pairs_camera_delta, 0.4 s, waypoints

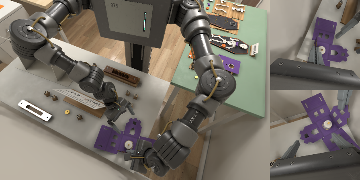R -47 160 699, 39 75 54, -55 66 -52, 110. L -27 280 614, -55 26 79, 26 -85 46, 1. Base. Camera 767, 1 -47 -88

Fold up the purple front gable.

R: position x=+0 y=+9 z=+13 rotation rx=+0.0 ry=+0.2 rz=+0.0 | L: position x=+0 y=+0 z=+0 rotation rx=-0.3 ry=+0.1 rz=-0.4 grip=-1 | base forward=+0 left=+0 turn_left=+0.0
